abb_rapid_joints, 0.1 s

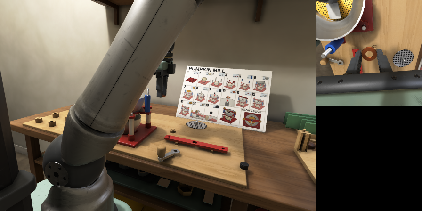R joints -99 -31 -79 109 -31 79 -62, 435 -26 982, 1 -1 -100, 100 1 1, 33. Torso joints 357. Base. Camera -199 -274 1117, 89 37 -26, 39 -92 5
MoveAbsJ [-99.4,-30.5,-78.9,108.7,-31.1,79.2,-62.0], vmax, fine, tool0;
g_MoveTo 32.8;
Set_torso [357.4];
Set_base [0.0,0.0,0.0];

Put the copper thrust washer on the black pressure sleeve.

MoveAbsJ [-97.5,-28.4,-72.0,106.4,-27.5,83.7,-59.5], vmax, fine, tool0;
g_MoveTo 0.0;
Set_torso [358.4];
Set_base [0.0,0.1,0.0];
